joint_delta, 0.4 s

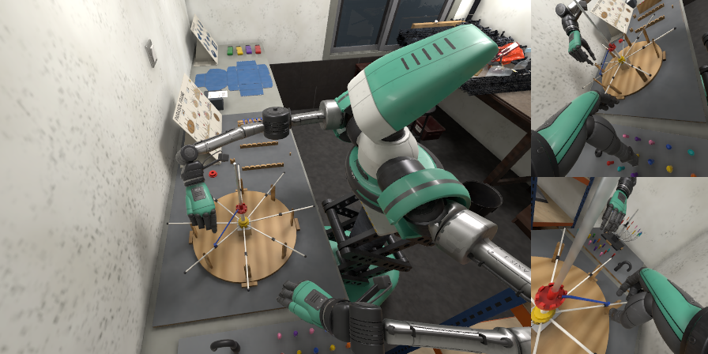R joints 101 3 -78 37 125 -79 -72, 608 83 179, -4 19 -98, -23 96 19, 15, tips 15 26 124, 15 67 125, 6 44 74, -9 40 66, -21 39 60. L joints 66 113 -52 124 130 -59 -49, 379 349 176, 0 1 -100, -57 82 1, 96, tips 15 12 123, 21 -106 124, 4 -106 125, -12 -107 122, -28 -104 102. Torso joints 172. Base. Camera 494 516 826, -8 -68 -73, -99 14 -2

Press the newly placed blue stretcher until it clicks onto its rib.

R533450387450459575756500t500500500i499500500m500500499l500500500 L499499498500500501499500 T501 B500500500
